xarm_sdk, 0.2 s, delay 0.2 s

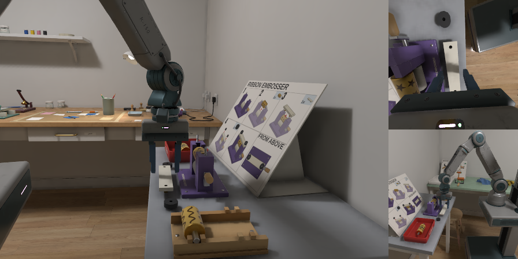R 494 80 47, 0 -1 -100, -98 22 0, 48. Camera 339 -538 274, 34 92 -20, 94 -35 3
arm.set_servo_cartesian([493.8, 79.8, 47.1, -180.0, -0.3, -102.8])
arm.set_gripper_position(368)

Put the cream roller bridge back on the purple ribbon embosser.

arm.set_servo_cartesian([494.8, 80.2, 28.0, -180.0, -0.3, -102.3])
arm.set_gripper_position(319)
